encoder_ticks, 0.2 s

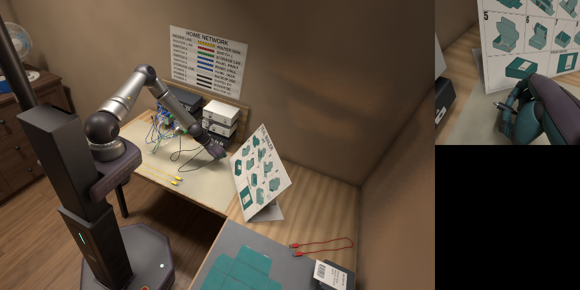R joints -12 80 -43 94 -27 -1 139, 549 -275 52, 37 -5 -93, -12 -99 0, 0, tips 18 35 106, 19 55 109, 6 45 63, -10 42 57, -22 41 51. Torso joints 782. Base. Camera -411 -650 997, 71 29 -64, 45 -89 9
1906,2962,1563,3112,1746,2032,3625,0,18,35,106,19,55,109,6,45,63,-10,42,57,-22,41,51,782,0,0,2048

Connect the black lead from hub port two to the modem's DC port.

1903,2833,1564,3181,1705,2043,3560,0,20,53,96,23,38,97,6,45,63,-10,43,56,-21,41,52,782,0,0,2048
